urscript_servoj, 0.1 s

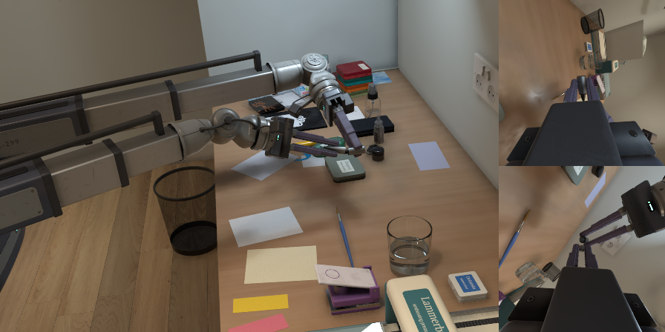R joints -25 109 97 -37 -30 -78, 815 116 151, 91 10 -40, 29 51 81, 11. L joints 12 178 205 63 -88 -9, 869 132 136, 22 -86 -46, -6 -48 87, 16. Torso joints 506. Camera 636 -1059 769, 0 88 -48, 99 -7 -12
servoj([-0.4446, 0.109, 0.097, -0.6458, -0.5202, -1.3534]) # right
rq_move(220) # right
servoj([0.2135, 0.178, 0.205, 1.0927, -1.5332, -0.1657]) # left
rq_move(203) # left
set_torso([0.506])

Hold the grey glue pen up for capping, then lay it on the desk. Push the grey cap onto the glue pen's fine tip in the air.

servoj([-0.4520, 0.104, 0.091, -0.6982, -0.4679, -1.4577]) # right
rq_move(255) # right
servoj([0.2205, 0.185, 0.211, 1.1801, -1.5731, -0.1381]) # left
rq_move(255) # left
